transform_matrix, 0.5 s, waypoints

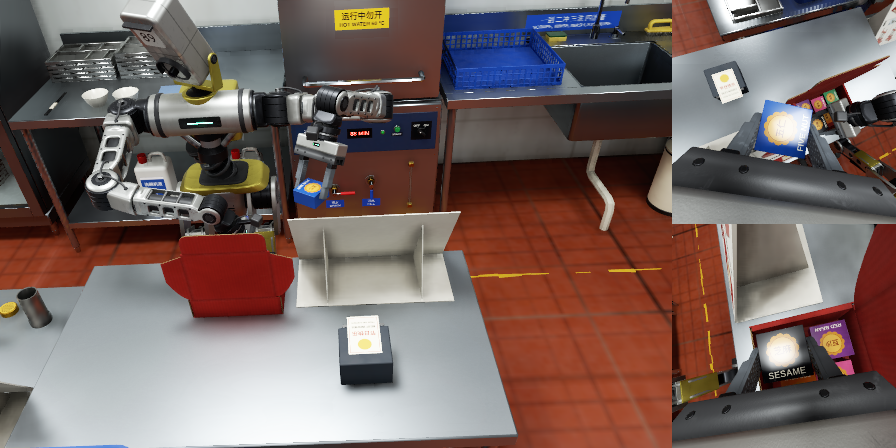R 412 167 890, 1 50 -87, 100 -3 -1, 59. L 467 316 1152, 41 -29 -87, -57 -82 0, 59. Base. Camera 1526 370 1867, -79 0 -61, 3 100 -5
right matrix: 0.026 1.000 0.008 0.412 0.866 -0.027 0.500 0.167 0.500 -0.006 -0.866 0.890; gripper: 0.059
left matrix: 0.713 -0.570 0.408 0.467 -0.492 -0.822 -0.287 0.316 0.499 0.004 -0.867 1.152; gripper: 0.059
base: 0.000 0.000 0.000

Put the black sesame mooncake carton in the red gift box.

right matrix: 0.025 1.000 0.010 0.412 0.866 -0.027 0.500 0.168 0.500 -0.004 -0.866 0.839; gripper: 0.049
left matrix: 0.719 -0.561 0.410 0.467 -0.484 -0.828 -0.283 0.316 0.498 0.005 -0.867 1.152; gripper: 0.049
